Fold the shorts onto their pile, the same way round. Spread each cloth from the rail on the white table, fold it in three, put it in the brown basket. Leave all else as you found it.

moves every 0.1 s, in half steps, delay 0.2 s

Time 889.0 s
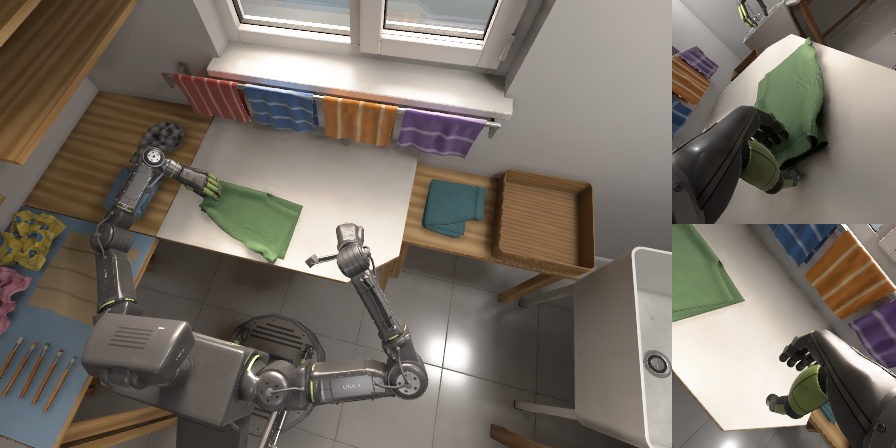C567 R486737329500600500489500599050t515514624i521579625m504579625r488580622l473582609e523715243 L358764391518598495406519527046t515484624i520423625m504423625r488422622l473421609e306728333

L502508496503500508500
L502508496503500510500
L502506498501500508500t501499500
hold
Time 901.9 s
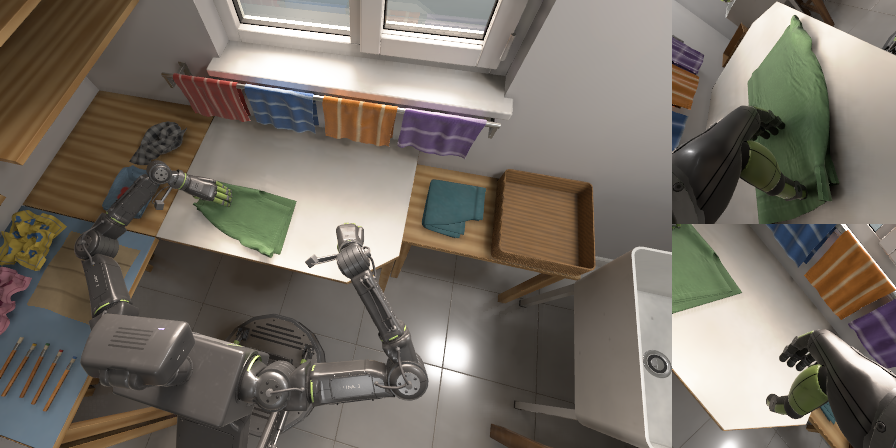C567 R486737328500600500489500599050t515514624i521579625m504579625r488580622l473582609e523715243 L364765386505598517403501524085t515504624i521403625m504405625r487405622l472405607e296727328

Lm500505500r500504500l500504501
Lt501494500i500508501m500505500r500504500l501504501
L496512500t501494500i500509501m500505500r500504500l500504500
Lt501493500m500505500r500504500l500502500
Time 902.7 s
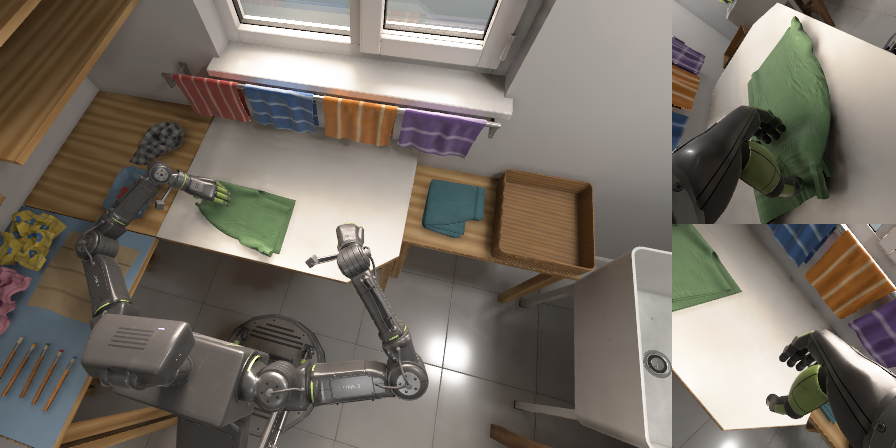C567 R486737328500600500489500599050t515514624i521579625m504579625r488580622l473582609e523715243 L365765386506598517403501524067t514494624i520408625m504415625r487415622l473418611e296727328

L496512500i501502501m500505500r500505500l499492498
Lt501497500m500505500r500505500
L496510500m500505500r500505500
Lt501496500i501501500m500505500r500505500
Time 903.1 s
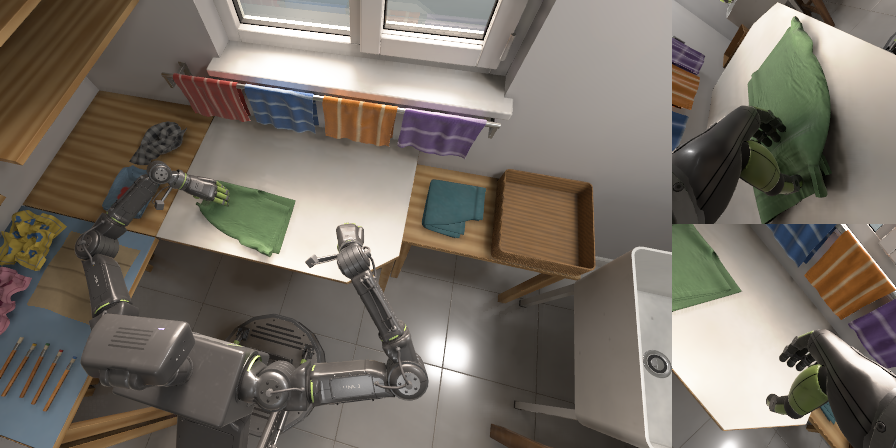C567 R486737328500600500489500599050t515514624i521579625m504579625r488580622l473582609e523715243 L364765386505598517403501524063t514492625i520408625m504420625r487421622l473412610e296727328

Lt500502500i501500500m500505500r500506500
Lm500505500r500506500
L498512498m500505500r500506500
Lm500505500r500506500
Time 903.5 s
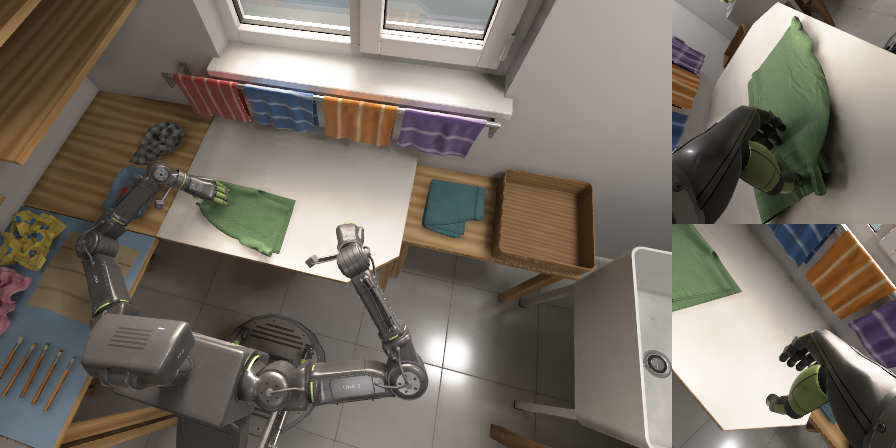C567 R486737328500600500489500599050t515514624i521579625m504579625r488580622l473582609e523715243 L364765386505598517403501524060t514492625i521407625m504426625r487427622l472410609e296727328

Lm500505500r500506500
Lm500506500r500506500
Lm500506500r500506500
Lm500506499r500506500
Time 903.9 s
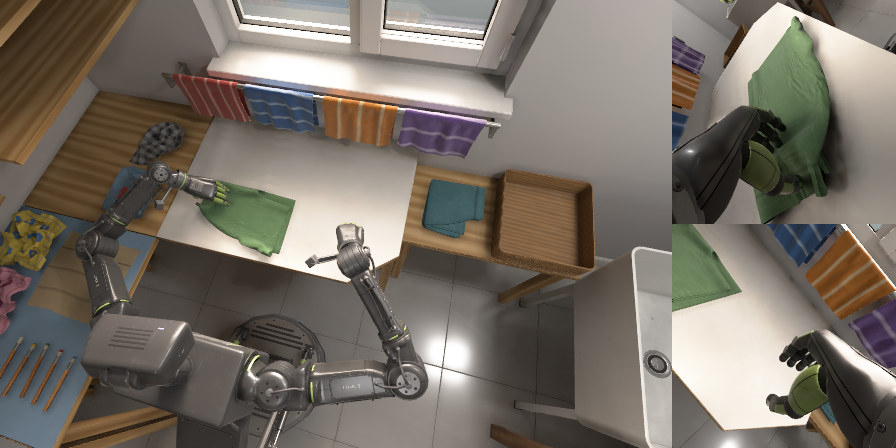C567 R486737328500600500489500599050t515514624i521579625m504579625r488580622l473582609e523715243 L364765386505598517403501524059t514493625i520407625m504430626r487435622l472410609e296727328

Lm500507499r500506499
Lm500506499r500506499
Lm500505500r500506500
Lm500505500
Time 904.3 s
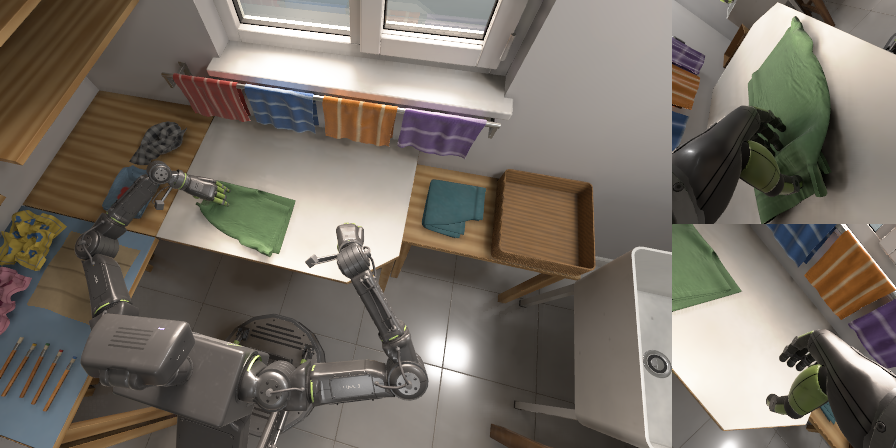C567 R486737328500600500489500599050t515514624i521579625m504579625r488580622l473582609e523715243 L364765386506598517403501524055t514493625i520407625m504437625r488442621l472410609e296727328

Lm500505500r500505500
Lt501500500m500506500r500506500
L496510500m500506500r500506500
Lm500506500r500505500
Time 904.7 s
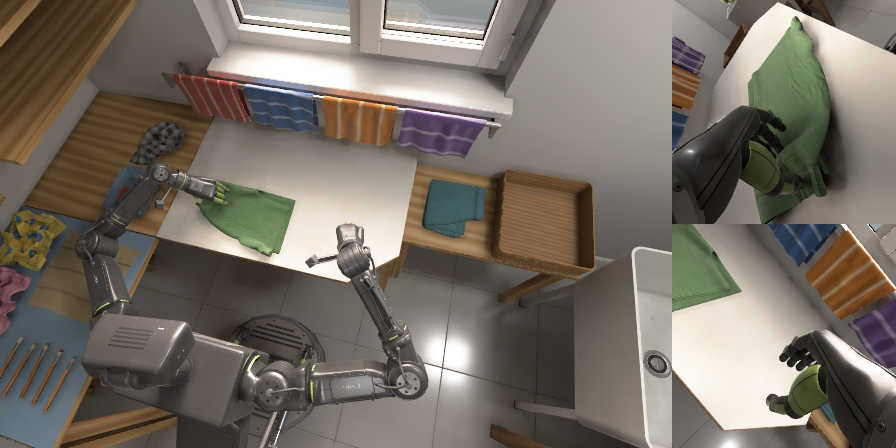C567 R486737328500600500489500599050t515514624i521579625m504579625r488580622l473582609e523715243 L364765386505598517403501524053t514493625i520407625m504442626r488448622l472410609e296727328

Lm501507499
L496512500t501498500i500501500m501503499r500499500
Lt501480498i500510500m501507496r500481499
Lt503462493i500520500m501511494l501501500
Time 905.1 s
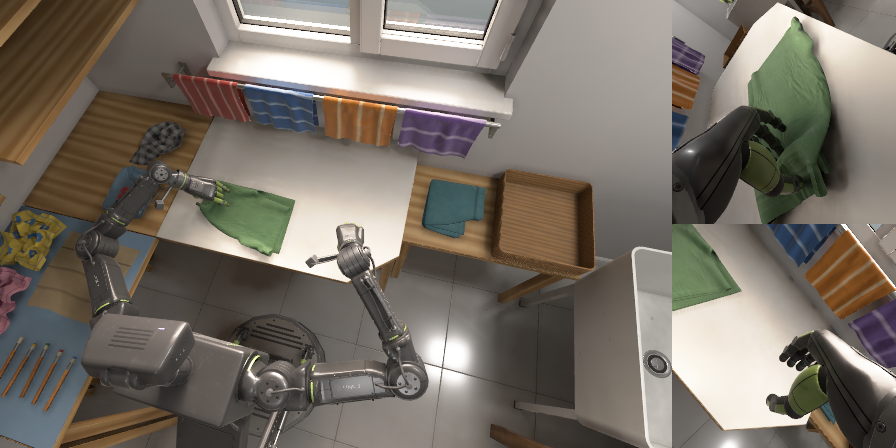C567 R486737328500600500489500599050t515514624i521579625m504579625r488580622l473582609e523715243 L365765386505598517403501524051t515493624i521408625m504445627r487452622l472410609e296727328

Lt505450483i500529497m501517491r500487500l501502501
Lt504460483i500529495m501517493r500501500l500502501
L494512499t503469486i500524495r500508500l500503501
Li500516496r500510500l500501500
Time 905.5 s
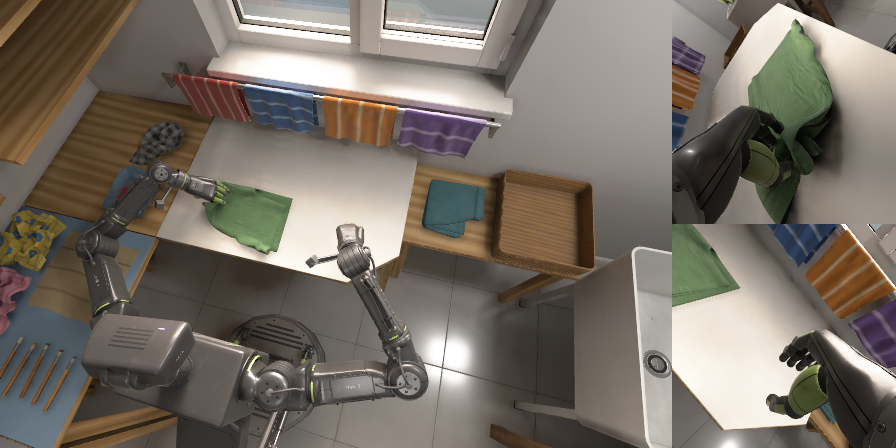C567 R486737328500600500489500599050t515514624i521579625m504579625r488580622l473582609e523715243 L365765387505598517403501524005t519460619i520430624m504449625r487436622l472411609e296727328

Lt501474487i500514496r500508500
Lt501473485i500516495r500507500
hold
Lt501473485r500503500
